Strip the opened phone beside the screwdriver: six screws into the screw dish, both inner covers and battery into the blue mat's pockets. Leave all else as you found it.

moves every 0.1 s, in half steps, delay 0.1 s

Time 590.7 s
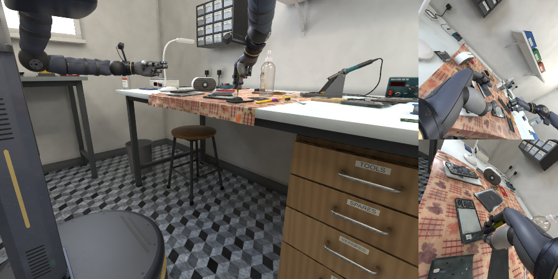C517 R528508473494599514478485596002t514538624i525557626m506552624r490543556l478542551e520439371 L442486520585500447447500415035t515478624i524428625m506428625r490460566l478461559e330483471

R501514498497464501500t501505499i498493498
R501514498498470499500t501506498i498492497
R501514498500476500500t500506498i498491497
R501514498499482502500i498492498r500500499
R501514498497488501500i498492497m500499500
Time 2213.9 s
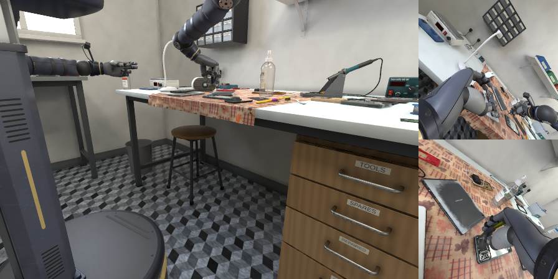C517 R502507502516599503595484525002t513538624i524557626m506553625r490543557l478541551e512439430 L403486529597500475475500403035t515478624i524428625m506428625r490460566l478461559e312483448

Rt501505499i498494498m501500500
Rt501504499r500500501l501500501
R502504501t501503499i499495498r500499502l501499502
R502506501r500498503
R500506500t502503499i499496499m500501500r500499503l500499502
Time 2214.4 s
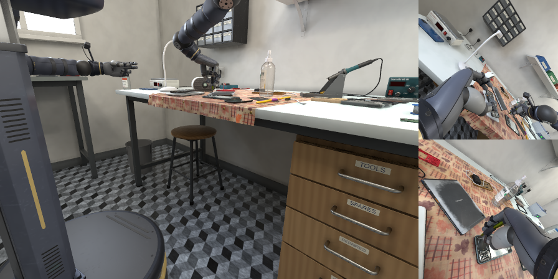C517 R502508503516599503595484525003t513537624i524557626m507553625r490543557l479541552e512439430 L403486529597500475475500403035t515478624i524428625m506428625r490460566l478461559e312483448

Rl500500502
Rt502505499i499495499
Rt501506498m500499500
R500506500r500500499l501500499
hold
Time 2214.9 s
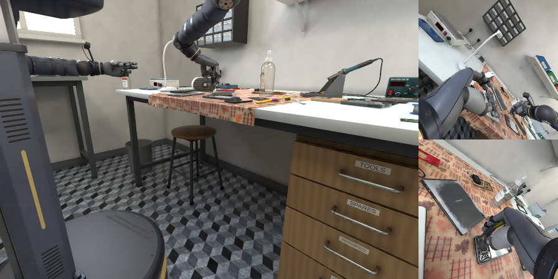C517 R502508503516599503595483525003t513537624i525557626m506553625r490542560l478540555e512439430 L403486529597500475475500403035t515478624i524428625m506428625r490460566l478461559e312483448

Rt502504499m500501500
Rt502503499r500500501l500500501
hold
Rt502505499m500499500
Rt502507498i498494498
Rt502509498m500498500r500500498l500501498
Rt502507498m500499499
Rr500501497
Rt502504499i499495498m500501500r500500499
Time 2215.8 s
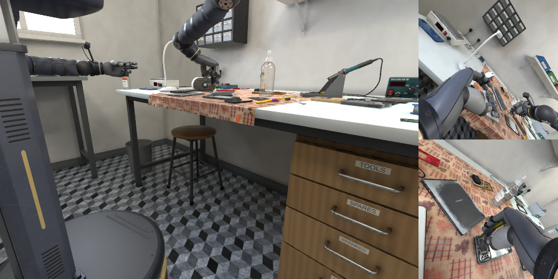C517 R502508503516599503595483525002t513537624i524557626m506553625r490542559l478541553e512439430 L403486529597500475475500403035t515478624i524428625m506428625r490460566l478461559e312483448

R500502500t502503499i499496498r500500501l501499501
R500498500r500499502l501499502
Rt502505499i498495498
Rm500499500
Rt501508498i498493498r500500499l500500499
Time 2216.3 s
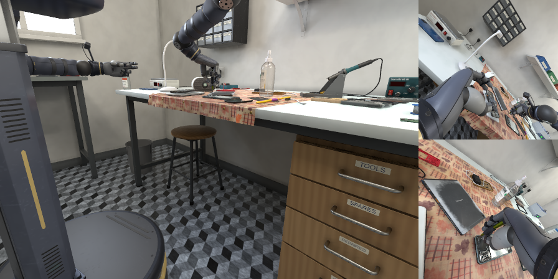C517 R502507503516599503595484525003t514537624i524558626m506553625r490541560l479540554e512439430 L403486529597500475475500403035t515478624i524428625m506428625r490460566l478461559e312483448

Rt501507498r500501498l500501498
R502504501t501506498i499493498
R500506500t501504499i499494499
Rr500499501l501500501
R500506500t502503499i498495498r500499502
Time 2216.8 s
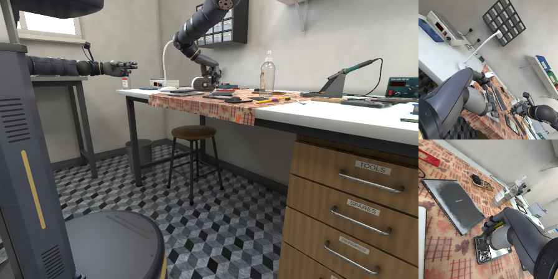C517 R502507503516599503595483525003t513537624i525557627m506553625r490542558l478541553e512439430 L403486529597500475475500403035t515478624i524428625m506428625r490460566l478461559e312483448

Rm500501500l500499502
Rt502502499i499496498r500500502l500499502
Rr500500502l500499502
Rt502506499i499495499m500499500
Rt502510497i498493498m500497499r500500499l500500499
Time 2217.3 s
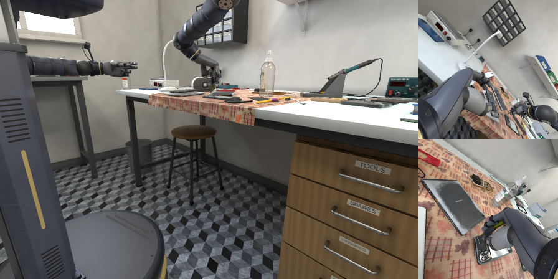C517 R502508503516599503595483525004t514537624i525557626m506553625r490541561l478540556e512439430 L403486529597500475475500403035t515478624i524428625m506428625r490460566l478461559e312483448

Rt502513496i498491497m500496498r500500497l501501498
Rt502510497i498492497m500498499
Rt502507498i498494497m500499499r500501497l501501498
Rt502505499i498495498l500501498
Rt502504499m500501500r499501499l500500499
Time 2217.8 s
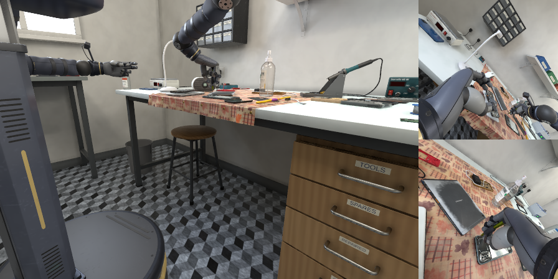C517 R502508503516599503595483525002t513538624i524557626m506553624r490542558l479541553e512439430 L403486529597500475475500403035t515478624i524428625m506428625r490460566l478461559e312483448

Rt502506498m500499500r499500501l500500501
Rl500500501
Rt502507498i499493498r500501500
R501502498r500500499l500500499
R501498498
Rr500500499
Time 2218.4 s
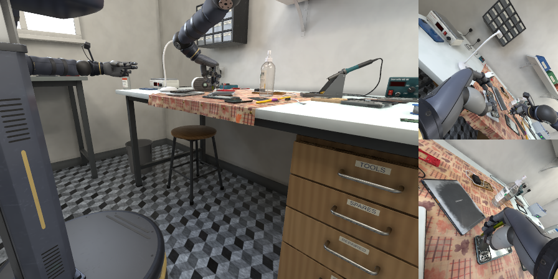C517 R502507503516599503595483525002t514538624i525557626m506553625r490542558l478541553e512439430 L403486529597500475475500403035t515478624i524428625m506428625r490460566l478461559e312483448

Rt501504499i498495498m501500500
Rr500500501l501500501
Rr500499502l501499502
R500504500t501503499r500499503
R500506500i499495499l500499502
R498506499
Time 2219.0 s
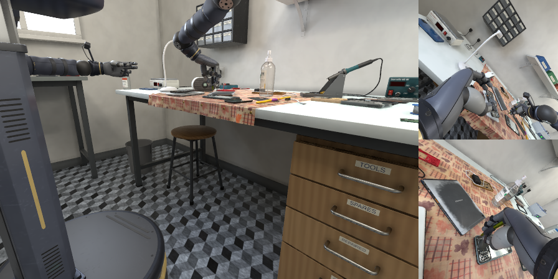C517 R502508503516599503595483525003t514537624i525557626m507553625r490541559l479540554e512439430 L403486529597500475475500403035t515478624i524428625m506428625r490460566l478461559e312483448

Rt501505499m499500500
Rt501504499
hold
Rt501502499
Rr500500501l501500501
Rt501501500i499496499m501501500r500500502
Rt502504499i498495498m501500500
Rt502507498i498494498m500499499r500500499l500500499
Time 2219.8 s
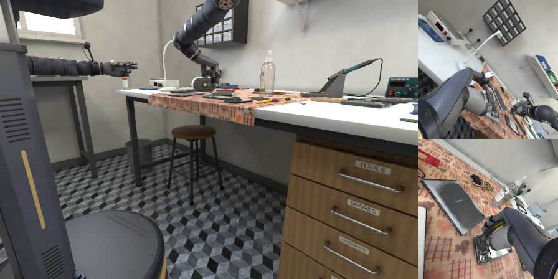C517 R502508503516599503595483525004t514537624i525557626m506553625r490541562l479540556e512439430 L403486529597500475475500403035t515478624i524428625m506428625r490460566l478461559e312483448

Rr500500498l500501498
Rr500500497
Rt501507498r500501498l500501498
Rt502508498i498493498m500498500r500501498l500501498
Ri498493497m500498499r500501498l500501498
R501502498r500501498l500501498
R501498498t501506498m500499499
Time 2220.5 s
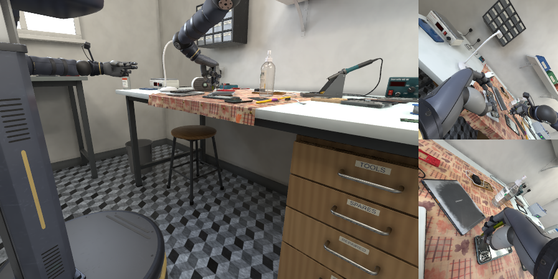C517 R502508503516599503595483525002t514538624i524557626m506553625r490542558l478541553e512439430 L403486529597500475475500403035t515478624i524428625m506428625r490460566l478461559e312483448

Rt501505498i499494498l501500500
Rt501504499m500500501r500499501l501499501
Rt501506498m500499500
Rt502507498i498494498
R500504500
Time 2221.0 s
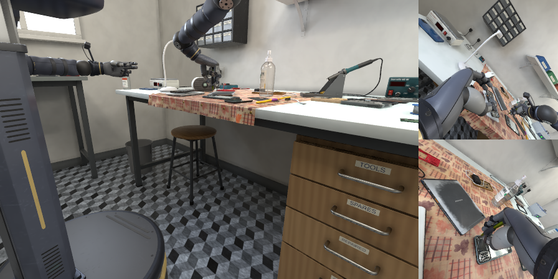C517 R502507502516599503595484525003t513537624i525557626m506553625r490542558l479541552e512439430 L403486529597500475475500403035t515478624i524428625m506428625r490460566l478461559e312483448

R500506500t502506498
R498506499
Rt501507498
Rt502508498i498493498m500498499r499501499
Rt502510497i498492497l500501499
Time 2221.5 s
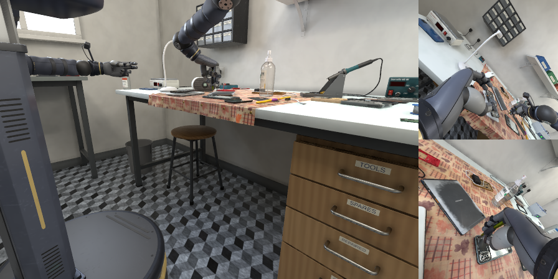C517 R502508503516599503595483525003t513537624i524557626m506553625r490542558l479541553e512439430 L403486529597500475475500403035t515478624i524428625m506428625r490460566l478461559e312483448

Rr500501498
Rt502508498
Rt502507498i498493498l500500499
hold
Rm500499499
Rt501506499i499494498l501500501
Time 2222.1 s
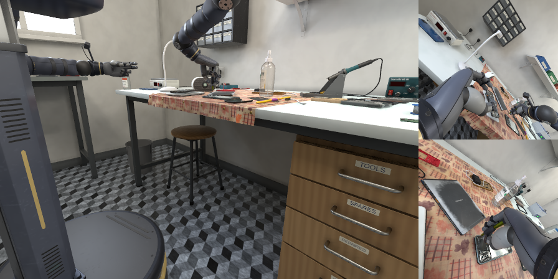C517 R502508503516599503595483525002t513538624i524557626m506553625r490543556l478542551e512439430 L403486529597500475475500403035t515478624i524428625m506428625r490460566l478461559e312483448

Rt501505499r500500501
Rt501504499m501500500r500499502l501499502
Rt501503499i499495498r500499502
Rt502502499r500499503l500499502
R500502500i499496499r500499503l500499503
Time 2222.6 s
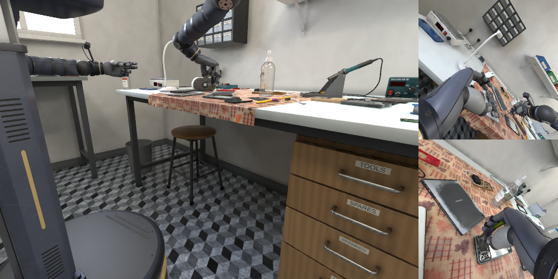C517 R502508503516599503595483525003t513537624i525557626m507554625r490542558l479541553e512439430 L403486529597500475475500403035t515478624i524428625m506428625r490460566l478461559e312483448

R500498500r500499503
Rt501506498i498494498m499499499r500500501
Rt501505499m499499500r500500499l500500499
hold
Rt501506498
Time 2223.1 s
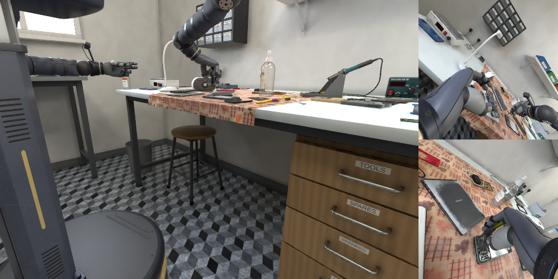C517 R502507503516599503595484525003t514537624i524557626m506553625r490541561l478540555e512439430 L403486529597500475475500403035t515478624i524428625m506428625r490460566l478461559e312483448

R500504500r499501498l501501499
R500506500t501505499
Rr500501499
Rt502507498m500499499
R500506500r500500499l500500499
Rt502505498
Rm501500500
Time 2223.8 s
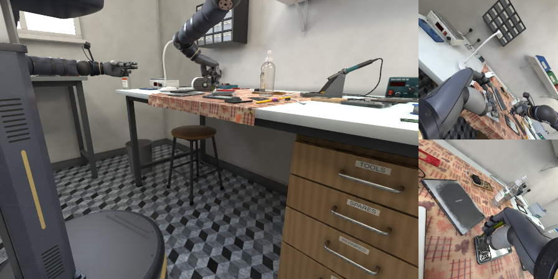C517 R502508503516599503595483525003t513538624i524557626m506553624r490542558l479541553e512440430 L403486529597500475475500403035t515478624i524428625m506428625r490460566l478461559e312483448

Rt502507498m501499500
Rt502510497i498492497m500497499
Rt502512496r500501499l500501499
Rt502511497r500501498
Rt502510497
Rm500498499l500500499
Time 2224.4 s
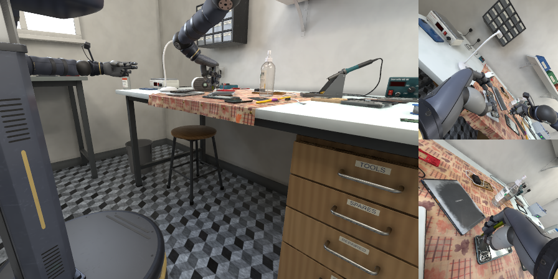C517 R502508503516599503595483525002t513538624i524557626m506553625r490543557l478542552e512440430 L403486529597500475475500403035t515478624i524428625m506428625r490460566l478461559e312483448

Rt502508497i499493498
Rt502507498m500499499
Ri499494498
R500502500t502506498i498494498
R500498500m500499500r500500501l501500501
Rt502507498
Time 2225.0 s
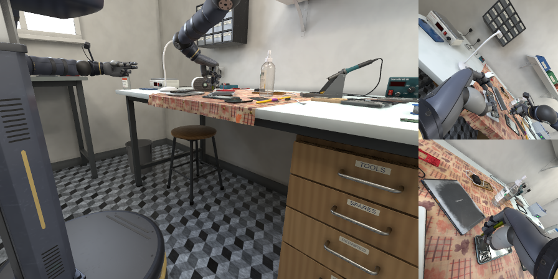C517 R502508503516599503595483525002t513538624i525557626m506553624r490543556l478542551e512440430 L403486529597500475475500403035t515478624i524428625m506428625r490460566l478461559e312483448

Rt502506499
Rr500500501
Ri499495498l500499501
R500504500t501504499m501500500r500499501
R500506500r500499502l501499502
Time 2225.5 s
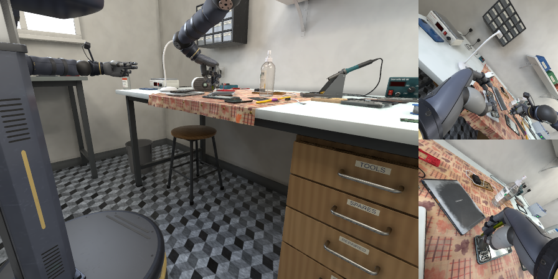C517 R502507503516599503595484525003t513537624i524557626m506553625r490543558l478541552e512439430 L403486529597500475475500403035t515478624i524428625m506428625r490460566l478461559e312483448

Rt501503499
R500506500t501502499i499496499r500500502l501500502
Rr500500502
Rr500499502l500499502
Rt502505499i498495499
Rt502507498i498494498m499499499r500500499l500500499
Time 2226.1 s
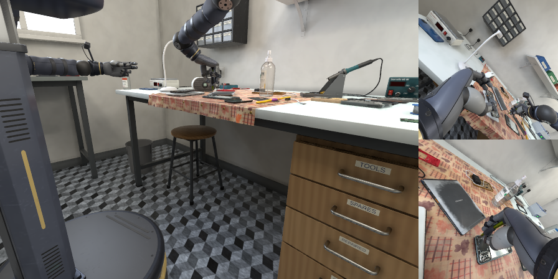C517 R502508503516599503595483525004t513537624i525557626m507553625r490541561l479540556e512440430 L403486529597500475475500403035t515478624i524428625m506428625r490460566l478461559e312483448

hold
Rt502505499r500501498
Rl500501499
Rt502508498m500498500r499501498l500501499
Rl500501498
Rt502506498m500499500r500500498
Rt502505498r500500499
Rt502503499i499495499m501501500r500500501l501499501
R501508498t501502500i499496499r500499502l501499502
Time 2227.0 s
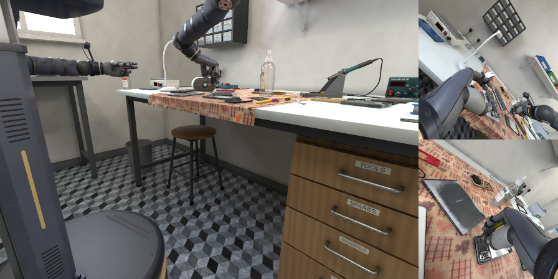C517 R502508503516599503595483525003t513537624i524557626m506553625r490542558l478541552e511440430 L403486529597500475475500403035t515478624i524428625m506428625r490460566l478461559e312483448

R499510497t502505499i499495499m501500500r500499502e501496503
Ri499495498e501496503
Rt501504499
Rt501503499r500500501l500500501
Rt501502500i499496499
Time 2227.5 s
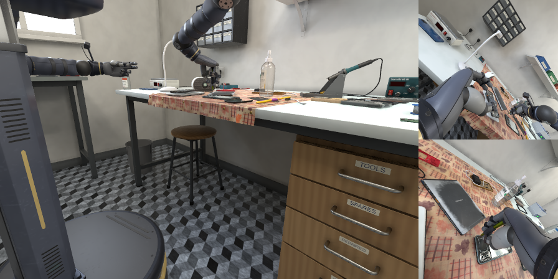C517 R502508503517599503595483525003t514537624i525557626m507554625r490541560l479540554e512439430 L403486529597500475475500403035t515478624i524428625m506428625r490460566l478461559e312483448

Rt501501500r500500502l500500502
Rm500501500
Rr500499502l501499502
hold
Ri499497499
Rt501501500r500500501
Rl500500501
Rr500500501
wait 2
Rt501500500i500499500
Rt500499500i500501500
Rt500498500i500502500m500503500
Rt500496500i500504500m500504500
